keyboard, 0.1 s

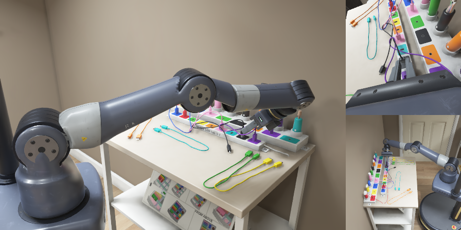R 254 424 924, -49 72 49, 70 -2 72, 15. Base. Camera 481, 0 37 93, 100 0 0

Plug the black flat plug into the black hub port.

> f4 x14
